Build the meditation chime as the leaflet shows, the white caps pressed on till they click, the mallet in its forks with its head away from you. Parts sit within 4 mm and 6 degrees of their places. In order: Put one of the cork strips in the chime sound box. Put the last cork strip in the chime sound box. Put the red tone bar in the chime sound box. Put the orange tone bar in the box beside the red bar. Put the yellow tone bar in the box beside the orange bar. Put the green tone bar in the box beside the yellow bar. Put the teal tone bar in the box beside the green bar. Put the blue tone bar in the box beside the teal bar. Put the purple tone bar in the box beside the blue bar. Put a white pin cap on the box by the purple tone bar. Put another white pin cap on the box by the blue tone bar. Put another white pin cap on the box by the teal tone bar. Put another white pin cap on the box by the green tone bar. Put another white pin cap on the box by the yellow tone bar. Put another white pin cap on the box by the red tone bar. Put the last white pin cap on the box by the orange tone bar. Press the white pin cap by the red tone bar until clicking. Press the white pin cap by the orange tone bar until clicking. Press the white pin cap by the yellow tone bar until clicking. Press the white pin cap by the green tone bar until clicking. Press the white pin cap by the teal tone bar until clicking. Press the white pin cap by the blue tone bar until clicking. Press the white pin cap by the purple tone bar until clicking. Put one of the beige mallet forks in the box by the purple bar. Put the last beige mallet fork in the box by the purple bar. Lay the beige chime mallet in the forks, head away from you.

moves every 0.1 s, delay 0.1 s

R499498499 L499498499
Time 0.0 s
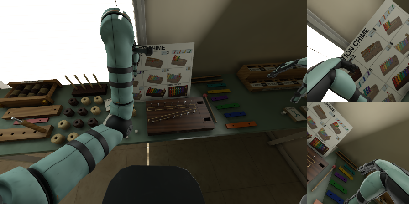C555 R596562306500600500501500600081t513490603i518589604m503590605e619510213 L481577349500600500499500400080t513510603i518411604m503410605e469594287 E501545

hold
L498496501502502500500
L497492504504504500500
L496488507506506501500
L495485508508509502500e469497514
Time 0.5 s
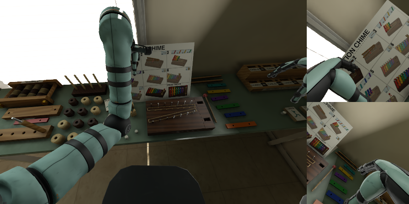C555 R596562306500600500501500600081t513490603i518589604m503590605e619510213 L481575351499600504495504400080t513510603i518411604m503410605e464593290 E501545

L494483509509512503500e460495516
L493483509510514504500e454491516
L492484507509516505500e447488515
L491488504508518507500e441483513
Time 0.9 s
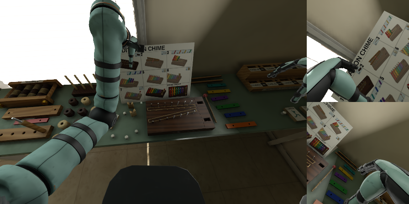C555 R596562306500600500501500600081t513490603i518589604m503590605e620510213 L478567356494598520472518406080t513510603i518411604m503410605e445589297 E501545

L488492501506519508500e436479509
L484498498502519508500e434473503
L478504494499518508500e433469496
L472508490496517508500e434465489
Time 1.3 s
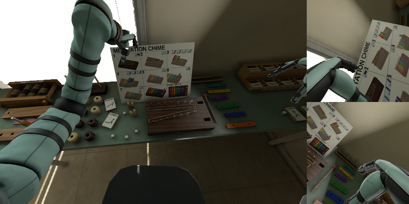C555 R596562306500600500501500600081t513490603i518589604m503590605e620510213 L473566356489596527448517417080t513510603i518411604m503410605e417578298 E501545

L467512488493514506500e437462482
L462512485491510504500e442460475
L458512483489507501500e447459469
L456510482489503498500e454460465
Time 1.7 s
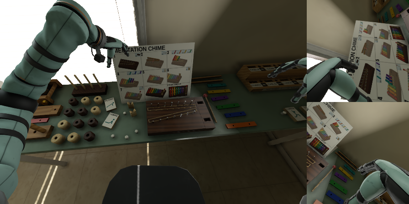C555 R596562306500600500501500600081t513490603i518589604m503590605e620510213 L458572351484597520432504427080t513510603i518411604m503410605e391560288 E501545

L455506481490499497500e461462462
L458503482491497495500e469466462
L461500483492495494500e476469463
L465497485494494493500e483473467
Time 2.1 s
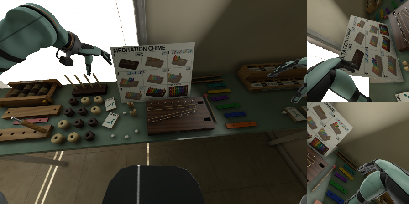C555 R596562306500600500501500600081t513490603i518589604m503590605e620510213 L440575343490599506433498426080t513510603i518411604m503410605e376544270 E501545

L471496487497493494500e487479471
L477496490498494495500e492483476
L483496493498496496500
L490497496499497498500
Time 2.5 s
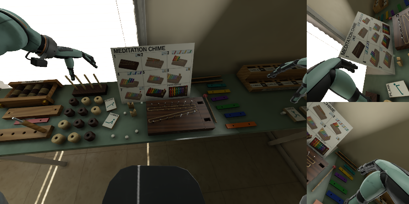C555 R596562306500600500501500600081t513490603i518589604m503590605e620510213 L428574338499600501440500420080t513510603i518411604m503410605e372537259 E501545

L496498498
hold
hold
hold
hold
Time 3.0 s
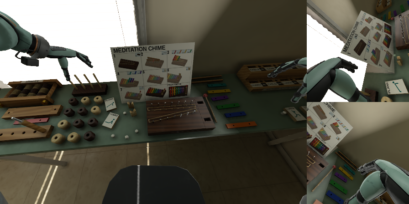C555 R596562306500600500501500600081t513490603i518589604m503590605e620510213 L426574337500600500442500419080t513510603i518411604m503410605e371536258 E501545

L500497498
hold
L500498498
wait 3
R499500501500498500500
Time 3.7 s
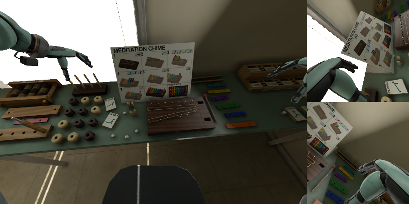C555 R596562306500600500501500600081t513490603i518589604m503590605e620510213 L426573337500600500442500419080t513510603i518411604m503410605e371536258 E501545

R494503507500493500500
R487507515499486499500
R481512523499480499500
R475516528499475500500
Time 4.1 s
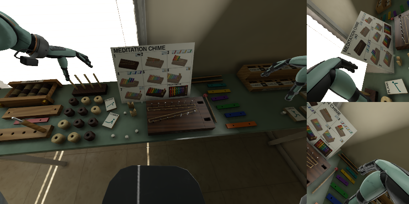C555 R592565311501600499486502599081t513490603i518589604m503590605e626516224 L426573337500600500442500419080t513510603i518411604m503410605e372536258 E501545

R470516529500474501500
R470515525502476501500 L500498499
R474512518502481501500
R482507510501488501500
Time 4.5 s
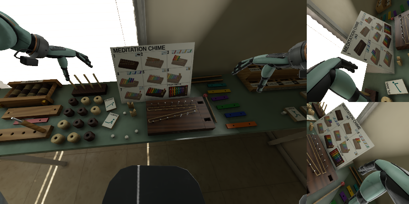C555 R579572323501600499450501587081t513490603i518589604m503590605e631531243 L426573337500600500442500419080t513510603i518411604m503410605e371536257 E501545

R491502503501494501500
hold
R500498499
hold
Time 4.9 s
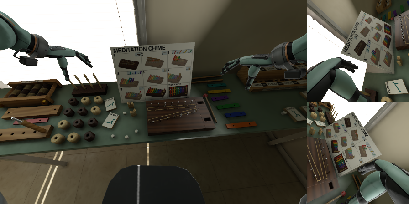C555 R576574325500600500443500582081t513490603i518589604m503590605e631534246 L426573337500600500442500419080t513510603i518411604m503410605e371536258 E501545

hold
hold
R500498498
R500497497
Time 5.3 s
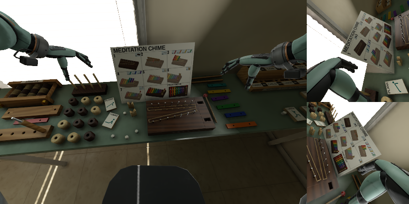C555 R576574325500600500443500582081t513490603i518589604m503590605e631533246 L426573337500600500442500419080t513510603i518411604m503410605e371536258 E501545

hold
hold
hold
R501500500 L500500499
R501506500e500510504 L500507500e500510503
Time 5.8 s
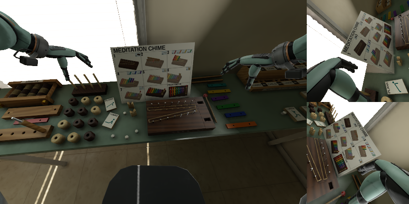C555 R576574325500600500443500582081t513490603i518589604m503590605e631533246 L426574337500600500442500419080t513510603i518411604m503410605e371536258 E501545

R500515500e501518504 L500516500e499521505
R500523500499500500500e501522504 L500523501499500500500e498527505
R500525500e500520503 L500525501e498527505
R500523499e500518502 L500522499e498526503
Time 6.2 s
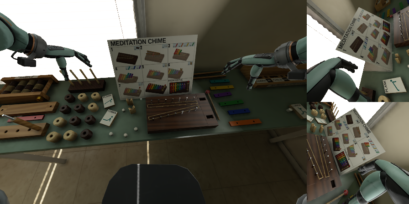C557 R576575321500600499443501582081t513490603i518589604m503590605e631532242 L426575332500600499442499419080t513510603i518411604m503410605e371537254 E501545

R500516498e499513501 L500515498e498520502
R500513497e498510500 L500512497e499517502
R500513497e496508499 L500513497e499519502
R500508498501500500500e493502496 L500509498e499519501
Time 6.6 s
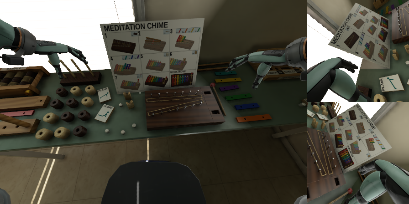C561 R576570313500600499443501582081t513490603i518589604m503590605e630523234 L426570325500600499442499419080t513510603i518411604m503410605e370532247 E501545

R500500498 L500500498501500499500e499512500
Le500502500
hold
hold
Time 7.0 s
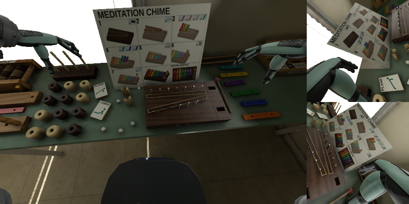C561 R576567311500600500443500582081t513490603i518589604m503590605e628519230 L426567323500600500442500419080t513510603i518411604m503410605e370532245 E501545

hold
R507508513t500502501i500498501m500497500
R513515526t500508501i500492501m500492500
R518520535t500511501i500489501m500488500
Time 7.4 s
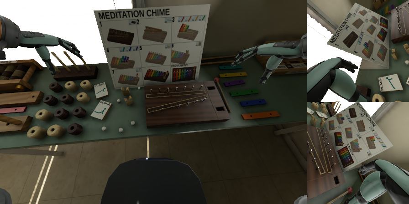C561 R579571317500600500443500582081t513492604i518586605m503587605e631528236 L426568323500600500442500419080t513510603i518411604m503410605e370532245 E501545

R520522541501501500500t500512500i500488500m500488500
R518522544501503500500t500512500i500489500m500488500
R516521546500505499500t500512500i500489500m500488500
R514519548500509499500t500514500i500488500m500488500
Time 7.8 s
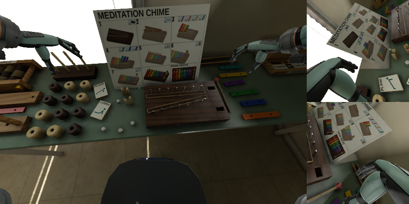C562 R586581337499600499446500584052t513507605i518571606m503572605e629547252 L426567323500600500442500419080t513510603i518411604m503410605e369532245 E501545

R511517549501513499500t500513500i500489500m500488500
R510515550501514499500t500511500i500488500m500488500
R510514550501515499500t500508500i500494500m500495500
R509514550502515499500t500503500i500495500m500495500
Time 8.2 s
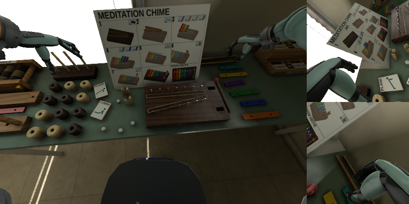C562 R592588359499600498465501594025t513520605i518558606m503558605e620556268 L426567323500600500442500419080t513510603i518411604m503410605e370532244 E501545

R509515550502514499500t500499500m500499500
R509520547501514499500t500504499i500494499m500497499
R507524541501512499500t500502500i500499500m500499500
R504527524502507499500t500504499i500497499m500498499
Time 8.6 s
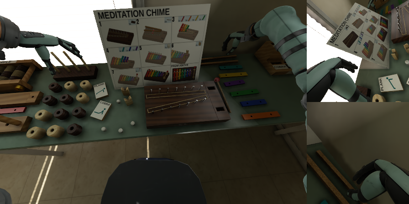C562 R595598380499600498483501599019t513523604i518554605m503556605e604560284 L426568323500600500442500419080t513510603i518411604m503410605e370532244 E501545

R502525508502503498500t500500501i500502500m500500501
R502514500t500499500
Rt500499500 L500498498
hold
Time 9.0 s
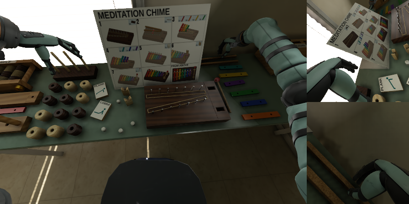C562 R596605382500600500486500599020t513523604i518555605m503556606e601563286 L426567322500600500442500419080t513510603i518411604m503410605e369531244 E501545

Rm500500499
R499500499
R498505500
R498509501500500501500
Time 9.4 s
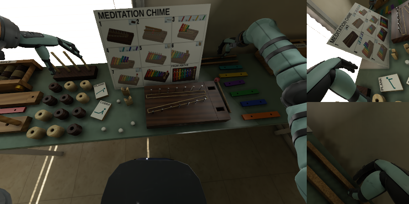C562 R596607382500600500486500599020t513523604i518556605m503556605e601564286 L426567323500600500442500419080t513510603i518411604m503410605e370532244 E501545

R499509501
R499507499
hold
R500499498
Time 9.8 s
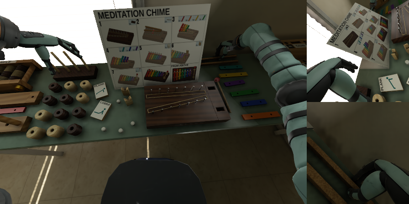C562 R595610383499600500486500599020t513523604i518556605m503556605e599565287 L426567322500600500442500419080t513510603i518411604m503410605e370531244 E501545

hold
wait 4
R500498497
hold
hold
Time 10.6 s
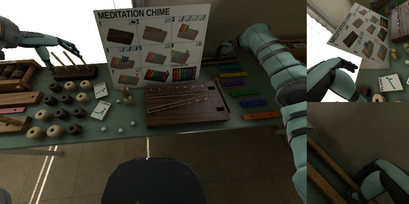C562 R595610383499600500486500599020t513523604i518556605m503556605e599565286 L426567323500600500442500419080t513510603i518411604m503410605e370532244 E501545

hold
Rt500504500i500496500m500496500
hold
Ri500496500m500496500
Rt500504500i500495500m500496500
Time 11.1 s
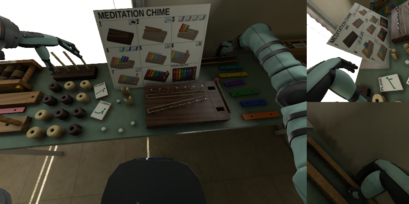C562 R595610383499600500486500599013t513526604i518552605m504552605e599565286 L426567323500600500442500419080t513510603i518411604m503410605e370532244 E501545

Rm500496500
Rt500503500i500495500m500496500
Rt500501500i500499500m500500499
Rt500505498i500497498m500500499
Rt501507498i500496498m500499499
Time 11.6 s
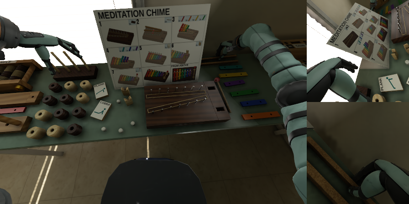C562 R595610383499600500486500599010t513527605i518549606m503550605e599565286 L426568323500600500442500419080t513510603i518411604m503410605e370532244 E501545

Rt501507498m500498500
hold
Ri499495499
hold
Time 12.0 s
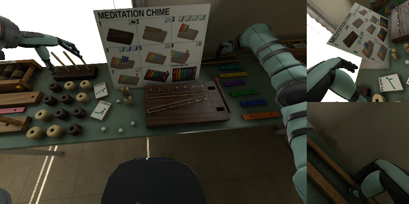C562 R595610383499600500486500599009t513528604i518549605m503550605e599565286 L426567323500600500442500419080t513510603i518411604m503410605e370532244 E501545

hold
R500482499
R500465499
R499453498
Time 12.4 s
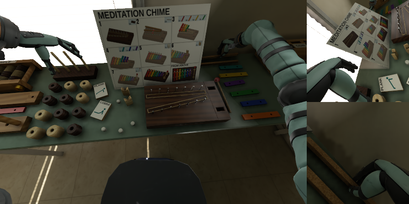C562 R595603383499600500486500599008t513528604i517549606m503550605e600562286 L426567322500600500442500419080t513510603i518411604m503410605e370531244 E501545

R500446498
R500443498
R500444498
R500445498
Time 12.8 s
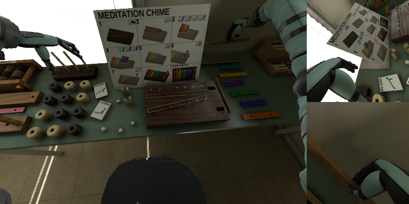C562 R595579383499600500486500599008t513528604i517549606m503550605e600551288 L426568323500600500442500419080t513510603i518411604m503410605e370532244 E501545

R499444499
R499444498
R498445496
R492449489
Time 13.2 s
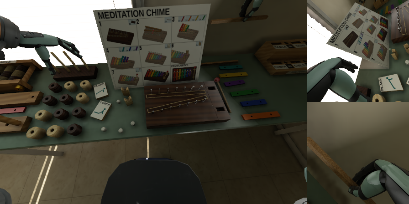C562 R595555383499600500486500599008t513528604i517549606m503550605e594536291 L426568322500600500442500419080t513510603i518411604m503410605e370532244 E501545

R484457480e506484494
R476476469e526501485
R469496461500499500500
R467509458
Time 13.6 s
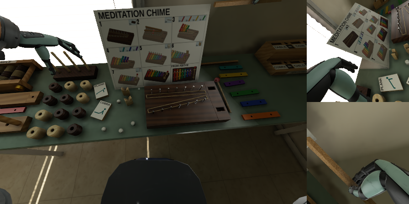C562 R585544371500600501486499599008t513528604i517549606m503550605e604535285 L426568322500600500442500419080t513510603i518411604m503410605e370532244 E501545

R466515458
R465518459
R464518460
R462519463
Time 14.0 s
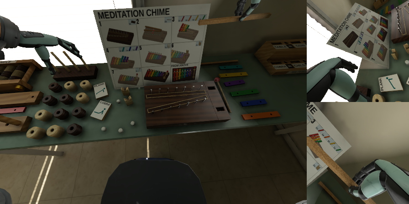C562 R569551353500600501486499599008t513528604i517549606m503550605e614539276 L426567323500600500442500419080t513510603i518411604m503410605e370532244 E501545

R460520467
R457520471
R455521475
R454521478
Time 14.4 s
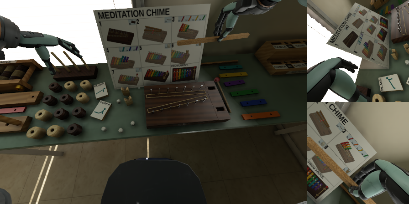C562 R551560341500600501486499599008t513528604i517549606m503550605e613540278 L426567323500600500442500419080t513510603i518411604m503410605e370532244 E501545

R454522480499499500500
R455524481
R461526484
R474526489
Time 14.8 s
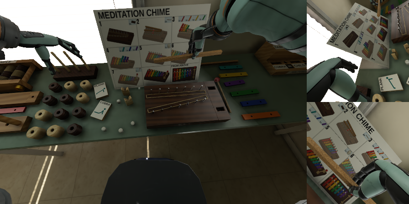C562 R531571333501600500485500599008t513528604i517549606m503550605e604543286 L426568323500600500442500419080t513510603i518411604m503410605e370532244 E501545

R488524494
R497514497
hold
hold
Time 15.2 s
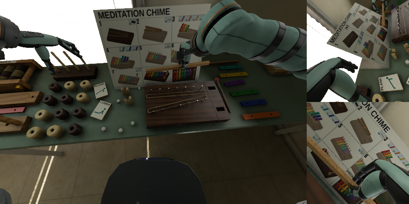C562 R528578332500600500485500599008t513528604i517549606m503550605e602546287 L426567323500600500442500419080t513510603i518411604m503410605e370532244 E501545

hold
R501499499t500506499m500498499
hold
R502499500
R502499500
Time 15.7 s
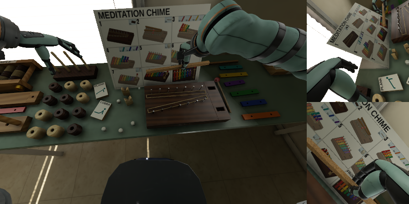C562 R528578332500600500485500599008t513528605i517549606m503550605e603547287 L426568323500600500442500419080t513510603i518411604m503410605e370532244 E501545

hold
hold
B496498502
B486494506
B472488512
